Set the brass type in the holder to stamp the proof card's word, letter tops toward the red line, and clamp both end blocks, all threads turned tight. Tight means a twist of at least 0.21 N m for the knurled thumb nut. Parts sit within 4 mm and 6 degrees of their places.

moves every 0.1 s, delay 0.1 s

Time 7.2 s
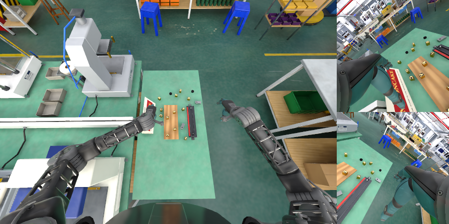C569 R581664311501600500500500600096t515488623i521606624m504606625r487607622e621618204 L473687312500600500500500400096t515512623i521394624m504394625r487393622e396624238

hold
Lm500502500
Li498500500m500519499r500511501
Li496500500m500544485r500542494
Li495500500m501554462r502563467
Lm502540457r503550448
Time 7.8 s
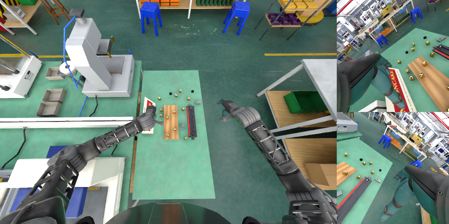C569 R581664310501600500500500600096t515488623i521606624m504606625r487607622e621618204 L473687312500600500500500400085t515512623i518395624m504429617r487424619e396624238

Li498500500m502516470r502522457
Lm501504488r501502478
Lm500501494r500499492
Lm500500495
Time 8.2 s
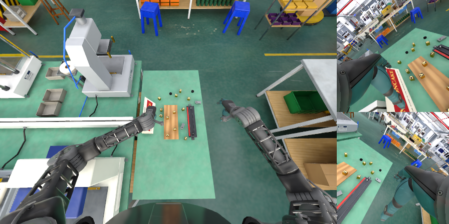C569 R581664310501600500500500600096t515488623i521606624m504606625r487607622e621618204 L473687312500600500500500400072t515512623i515395624m506456578r490460569e396624238

Lm500500497 B500500497
B500500491
B500500481
B500500471
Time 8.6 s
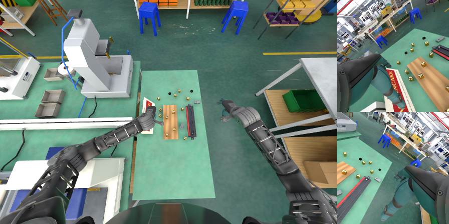C569 R581664311501600500500500600096t515488623i521606624m504606625r487607622e621618205 L473687312500600500500500400072t515512623i515394624m506456575r490460566e395624238

B500500461
B500500453
B500500445
B500500438
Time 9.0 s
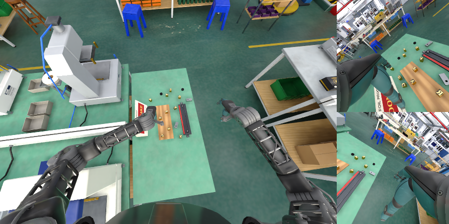C569 R581664310501600500500500600096t515488623i521606624m504606625r487607622e621618207 L473687312500600500500500400072t515512623i515394624m506456575r490460566e395624236

B500500432
B500500427
B500500423
B500500420
